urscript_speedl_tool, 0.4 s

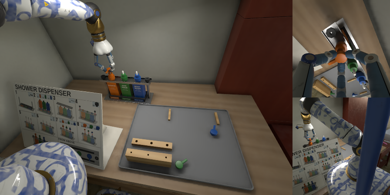R -229 344 617, 0 100 -1, 96 0 27, 20, tips 0 -19 145, 16 9 145, -15 9 145. Base. Camera 538, -6 68 73, 100 9 0

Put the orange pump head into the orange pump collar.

speedl(in_tool([0.001, -0.002, -0.003, 0.00, 0.00, 0.00]), a=5)
rq_move(214)
set_thumb([0.000, -0.050, 0.024])
set_index([0.061, 0.034, 0.037])
set_middle([-0.058, 0.034, 0.036])
set_base([0.000, 0.000, 0.000])
